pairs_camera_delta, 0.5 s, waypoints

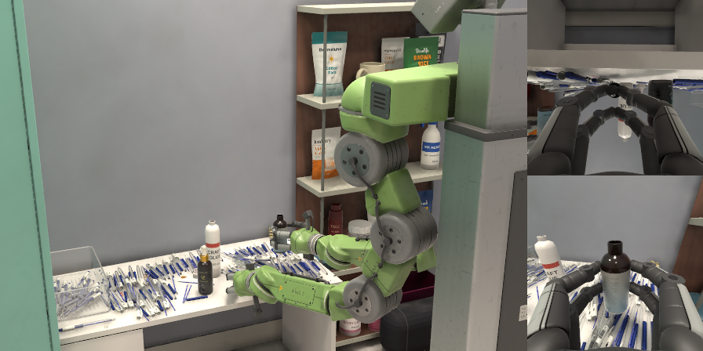R 51 168 1981, -61 -14 78, 79 -19 59, 34, tips 18 -24 145, 18 26 146, -18 26 146, -18 -24 146. L -68 293 1877, -33 11 94, -93 11 -34, 8, tips 18 10 144, 18 -14 146, -18 -4 145, -18 5 145. Camera 867, -1 -96 -29

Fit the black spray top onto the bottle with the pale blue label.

R: position x=+0 y=+0 z=+0 grip=-15 thumb thumb_x=+0 thumb_y=+32 thumb_z=-15 index index_x=+0 index_y=-47 index_z=-27 middle middle_x=+0 middle_y=-47 middle_z=-27 ring ring_x=+0 ring_y=+45 ring_z=-24 | L: position x=-1 y=-32 z=+0 rotation rx=+0.1 ry=+0.0 rz=+0.0 grip=-8 thumb thumb_x=+0 thumb_y=-29 thumb_z=-18 index index_x=+0 index_y=+47 index_z=-35 middle middle_x=+0 middle_y=+40 middle_z=-34 ring ring_x=+0 ring_y=-40 ring_z=-34
